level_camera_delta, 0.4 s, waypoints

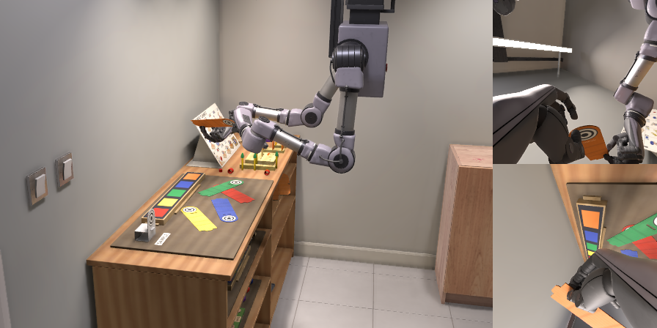R -181 610 2407, -64 -55 -54, -27 82 -51, 0, tips 15 41 123, 21 51 125, 5 51 124, -12 43 56, -28 40 51. L -45 547 2254, -55 30 78, -17 87 -46, 8, tips 15 -29 108, 22 -62 109, 5 -43 75, -11 -40 66, -27 -38 60. Base. Camera 853, 0 31 95, 100 0 0

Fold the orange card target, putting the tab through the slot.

R501500499500500500501t504530485i499482491m500487492r500500500l500499500 L494502504500500500499t500499500i500500500m500500499r500500500l500500500 B500500500
